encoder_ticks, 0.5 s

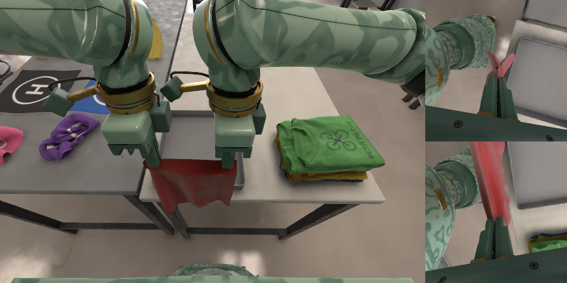R joints 100 18 -79 119 146 -122 55, 327 -27 226, -14 0 -99, 99 0 -14, 2. L joints 114 35 -91 127 146 -107 35, 329 107 228, -15 0 -99, 99 0 -15, 2. Torso joints 290. Base. Head 0 54. Camera 158 0 516, 59 0 -81, 0 -100 0
3189,2251,1153,3398,3712,665,2671,2,3340,2445,1007,3497,3708,836,2450,2,290,0,0,2048,2048,2663

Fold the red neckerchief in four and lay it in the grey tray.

3119,2247,1142,3399,3653,663,2672,1,3280,2452,987,3506,3641,856,2438,0,289,0,0,2048,2048,2663
